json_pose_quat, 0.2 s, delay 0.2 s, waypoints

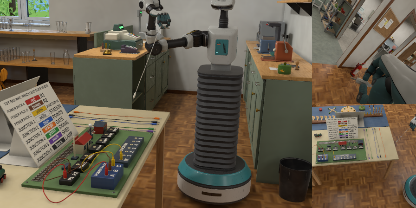R 465 -328 1270, 23 33 -92, 56 72 40, 1, tips 18 35 106, 19 56 107, 7 45 63, -10 43 56, -22 42 51. Base. Camera 2678 66 1416, -95 -19 -26, -20 98 2
{"arm": {"position": [0.465, -0.328, 1.270], "rotation": [0.060, 0.315, 0.927, 0.196], "gripper": 0.001, "thumb": [0.018, 0.035, 0.106], "index": [0.019, 0.056, 0.107], "middle": [0.007, 0.045, 0.063], "ring": [-0.010, 0.043, 0.056], "little": [-0.022, 0.042, 0.051]}, "base": [0.000, 0.000, 0.000]}

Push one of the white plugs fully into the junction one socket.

{"arm": {"rotation": [0.059, 0.322, 0.925, 0.195], "gripper": 0.000, "thumb": [0.019, 0.042, 0.102], "index": [0.020, 0.049, 0.104], "ring": [-0.010, 0.042, 0.056], "little": [-0.021, 0.041, 0.052]}}
